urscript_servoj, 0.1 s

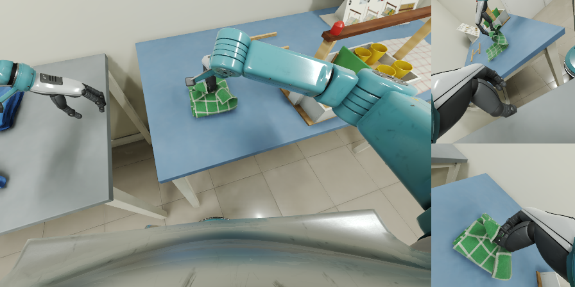R joints 76 20 -74 99 32 -82 65, 562 -25 101, 8 1 -100, 98 16 8, 0, tips 16 42 123, 21 57 125, 5 56 124. L joints 60 63 -50 83 104 -72 -59, 509 356 82, 0 1 -100, -36 93 1, 51, tips 16 -14 125, 21 -79 125, 4 -80 125. Torso joints 278. Base. Camera 144 -5 494, 47 -4 -88, -8 -100 0
servoj([1.3181, 0.3433, -1.2994, 1.7246, 0.5571, -1.4316, 1.1279]) # right
rq_move(255) # right
set_thumb([0.016, 0.042, 0.123]) # right
set_index([0.021, 0.057, 0.125]) # right
set_middle([0.005, 0.056, 0.124]) # right
servoj([1.0477, 1.0966, -0.8709, 1.4563, 1.8072, -1.2547, -1.0265]) # left
rq_move(121) # left
set_thumb([0.016, -0.014, 0.125]) # left
set_index([0.021, -0.079, 0.125]) # left
set_middle([0.004, -0.080, 0.125]) # left
set_torso([0.278])
set_base([0.000, 0.000, 0.0000])

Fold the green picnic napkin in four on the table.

servoj([1.3113, 0.3176, -1.3001, 1.6364, 0.5345, -1.3675, 1.1040]) # right
set_thumb([0.017, 0.051, 0.119]) # right
set_index([0.020, 0.049, 0.122]) # right
set_middle([0.005, 0.052, 0.122]) # right
servoj([1.0476, 1.0963, -0.8709, 1.4554, 1.8077, -1.2549, -1.0273]) # left
set_middle([0.004, -0.079, 0.126]) # left
set_base([0.000, 0.000, -0.0001])
